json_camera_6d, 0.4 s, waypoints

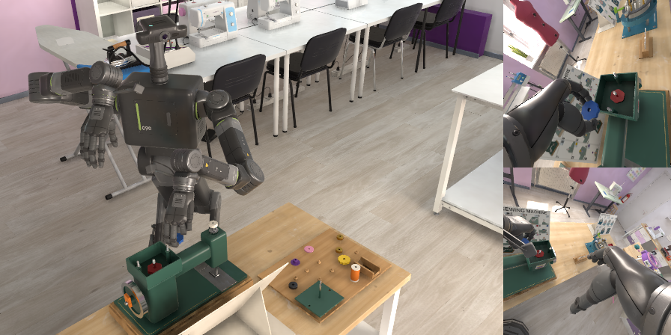R -414 -40 1494, 1 85 52, -17 52 -84, 96, tips 15 -12 123, 21 106 124, 4 106 125, -13 107 122, -28 104 102. L -217 199 1499, -1 85 53, 16 -52 84, 37, tips 15 -21 124, 24 -72 125, 6 -73 125, -10 -42 56, -22 -42 51. Base. Camera 1280, -1 -85 -52
{"right": {"position": [-0.414, -0.040, 1.494], "rotation": [0.986, 0.079, -0.147, -0.167, 0.519, -0.838], "gripper": 0.096, "thumb": [0.015, -0.012, 0.123], "index": [0.021, 0.106, 0.124], "middle": [0.004, 0.106, 0.125], "ring": [-0.013, 0.107, 0.122], "little": [-0.028, 0.104, 0.102]}, "left": {"position": [-0.217, 0.199, 1.499], "rotation": [-0.988, -0.087, 0.130, 0.156, -0.520, 0.839], "gripper": 0.037, "thumb": [0.015, -0.021, 0.124], "index": [0.024, -0.072, 0.125], "middle": [0.006, -0.073, 0.125], "ring": [-0.010, -0.042, 0.056], "little": [-0.022, -0.042, 0.051]}, "base": [0.000, 0.000, 0.000]}

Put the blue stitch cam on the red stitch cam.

{"right": {"position": [-0.415, -0.040, 1.494], "rotation": [0.986, 0.078, -0.148, -0.167, 0.519, -0.838], "gripper": 0.096, "thumb": [0.015, -0.012, 0.123], "index": [0.021, 0.106, 0.124], "middle": [0.004, 0.106, 0.125], "ring": [-0.013, 0.107, 0.122], "little": [-0.028, 0.104, 0.102]}, "left": {"position": [-0.282, 0.236, 1.494], "rotation": [-0.985, -0.083, 0.149, 0.171, -0.513, 0.841], "gripper": 0.022, "thumb": [0.016, -0.034, 0.121], "index": [0.023, -0.065, 0.124], "middle": [0.006, -0.068, 0.123], "ring": [-0.010, -0.042, 0.057], "little": [-0.022, -0.042, 0.050]}, "base": [0.000, 0.000, 0.000]}
